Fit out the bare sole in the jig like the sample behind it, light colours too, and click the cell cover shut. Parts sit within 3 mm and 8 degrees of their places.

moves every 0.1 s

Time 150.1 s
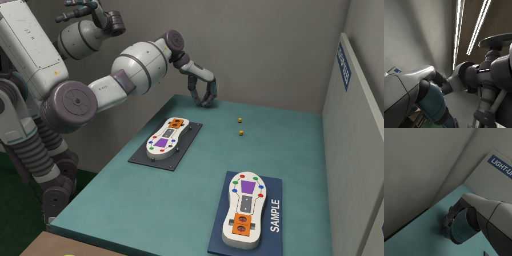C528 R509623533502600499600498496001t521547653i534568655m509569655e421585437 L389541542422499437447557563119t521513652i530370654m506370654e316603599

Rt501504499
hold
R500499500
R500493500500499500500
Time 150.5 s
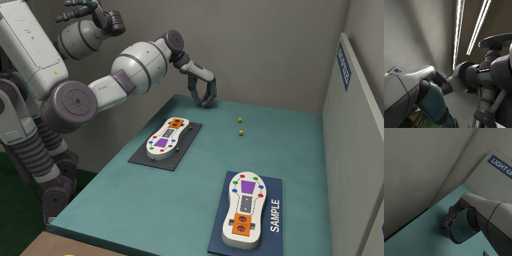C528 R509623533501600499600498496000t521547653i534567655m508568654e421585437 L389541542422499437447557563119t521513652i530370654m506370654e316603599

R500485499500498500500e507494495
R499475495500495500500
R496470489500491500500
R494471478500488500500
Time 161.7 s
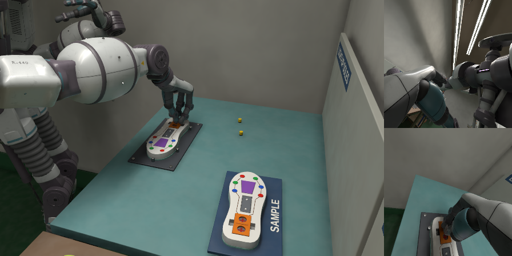C528 R489616484500600500574500567000t522553652i534561654m509561653e402545376 L389541542422499437448557563119t521513652i530370654m506370654e316603599

Rt502518492i497492496m499493496
Rt502518493
R499505500
R499507500t502519492i497489496m498492496
R500510500
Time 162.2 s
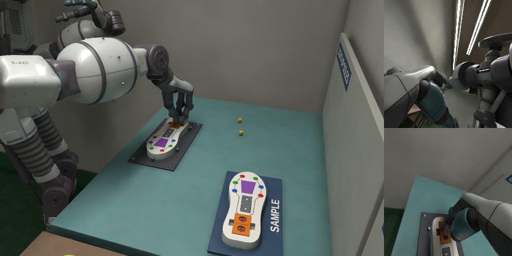C528 R488616484500600500574500567000t522553652i534562654m509561653e402545376 L389541542422499437448557563119t521513652i530370654m506370654e316603599

R500513500
R500515500
R499518500
R499520499
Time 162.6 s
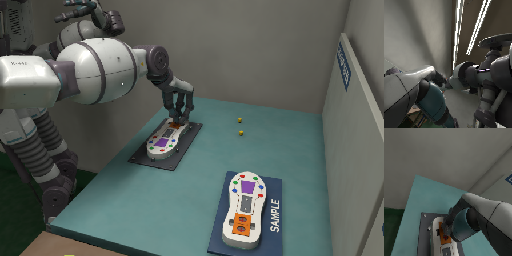C528 R489617484501600500574500567000t521553652i534561654m508560652e402546376 L388541542422499437448557563119t521513652i530370654m506370654e316603599

R499522499
hold
R499523499
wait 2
R499516499t502516494i498494498m500497498
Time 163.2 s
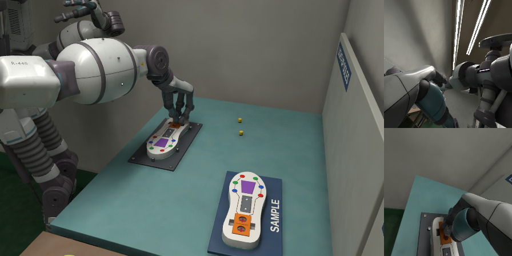C528 R489617484500600500574500567000t521553652i534561654m508560652e402546376 L388542542422499437447557563119t521513652i530370654m506370654e316603599

R500507499t501498499i501509501m501511501
R502495496t500477502i502525502m501522502
R505482492t500470502i501529502m501526502
R513471483i500523499m501524501
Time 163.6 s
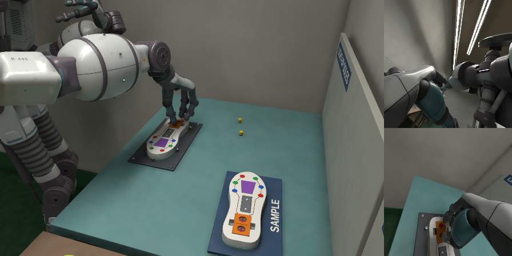C528 R490612482500600500574500567034t521530654i535585656m509583654e402543374 L389541542422499437448557563119t521513652i530370654m506370654e316603599

R519470475t500487500i499514499
R525476466i499506499
R528480464
R526484466
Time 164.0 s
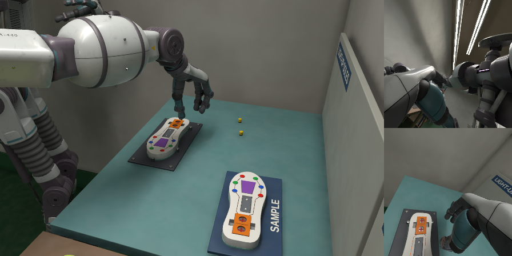C528 R500601468500600500574500567050t521523653i534593655m509594654e403532370 L389541542422499437448557563119t521513652i530370654m506370654e316603599

R521487472
R515491479
R510494485
R505497493
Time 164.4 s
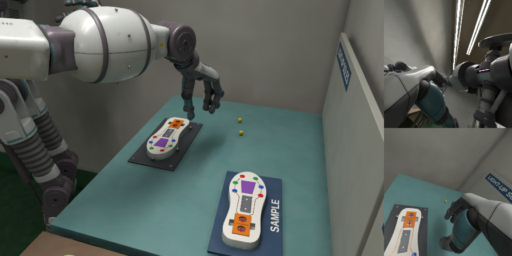C528 R506597460500600500574500567050t521523653i534593655m509594654e403527368 L389541542422499437448557563119t521513652i530370654m506370654e316603599

hold
hold
hold
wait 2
R499503500
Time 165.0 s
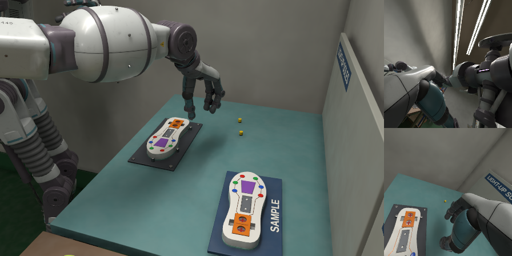C528 R506597460500600500574500567050t521523653i534593655m509594654e404527368 L389541542422499437448557563119t521513652i530370654m506370654e316603599

hold
hold
hold
hold
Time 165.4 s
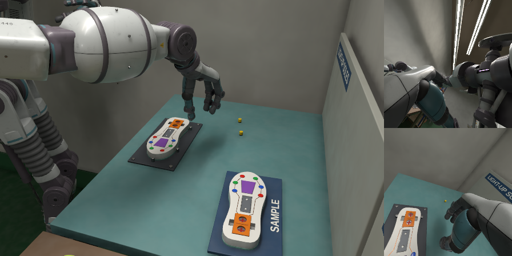C528 R506598460500600500574500567050t521523653i534593655m509594654e403527368 L389541542422499437448557563119t521513652i530370654m506370654e316603599

hold
hold
hold
hold
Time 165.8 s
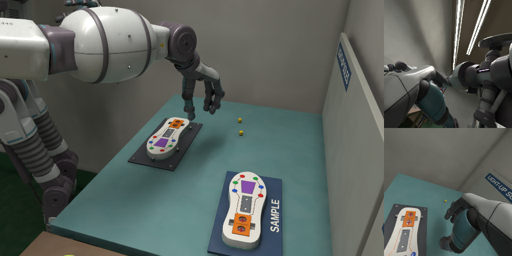C528 R506598460500600500574500567050t521523653i534593655m509594654e403527368 L389541542422499437448557563119t521513652i530370654m506370654e316603599

done
